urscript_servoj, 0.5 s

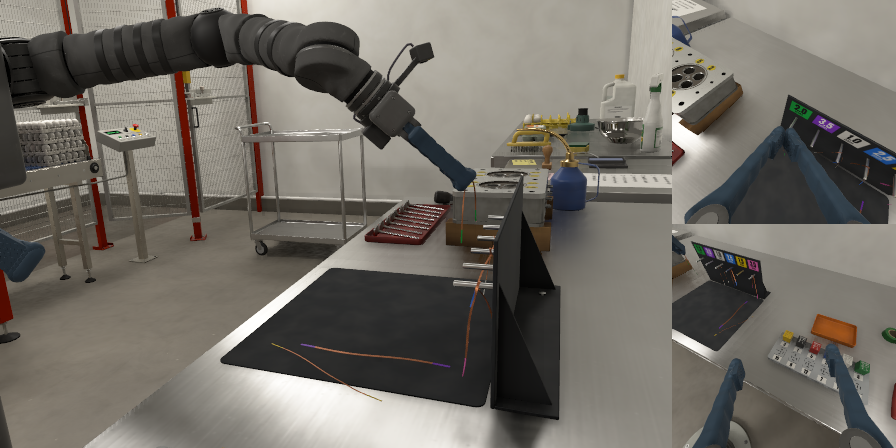R joints 41 91 -41 140 71 -60 -128, 494 -332 193, 74 18 -65, 37 -92 17, 124. L joints 99 19 -109 68 -143 71 58, 817 158 168, 71 17 -68, 24 -97 1, 0. Camera 805 -610 299, -22 95 -25, 98 21 -5
servoj([0.7102, 1.5823, -0.7218, 2.4357, 1.2387, -1.0414, -2.2360]) # right
rq_move(0) # right
servoj([1.7193, 0.3317, -1.8988, 1.1937, -2.4902, 1.2393, 1.0204]) # left
rq_move(255) # left

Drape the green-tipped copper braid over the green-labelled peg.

servoj([1.6195, 0.2095, -1.8617, 0.9010, -2.4463, 1.1085, 0.9212]) # left
